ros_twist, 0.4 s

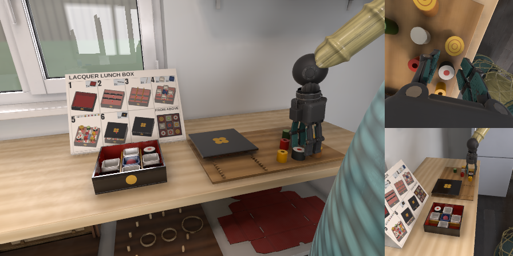R 596 -180 53, 1 -12 -99, -99 -14 1, 50. Base. Camera 29 233 356, 93 -10 -36, -11 -99 -3

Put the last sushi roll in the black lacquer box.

twist: {linear: {x: 0.000, y: 0.000, z: -0.001}, angular: {x: 0.00, y: 0.00, z: 0.00}}
gripper: {position: 0.039}
cmd_vel: {linear: {x: 0.000, y: 0.000}, angular: {z: 0.000}}
